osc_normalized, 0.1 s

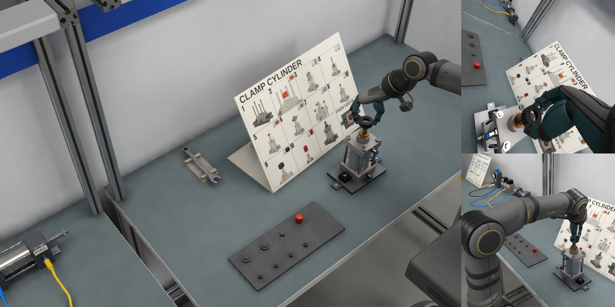R 459 80 209, -4 -3 -100, 87 49 -5, 27, tips 12 19 104, 21 60 105, 5 59 105. Base. Camera -191 990 1220, 56 -40 -72, -61 -79 -3

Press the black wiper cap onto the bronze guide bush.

[-0.001, 0.000, -0.021, -0.010, 0.024, 0.000, 0.69, 0.000, 0.000, 0.000, 0.000, 0.000, 0.000, 0.000, 0.000, 0.000, 0.000, 0.000, 0.000]
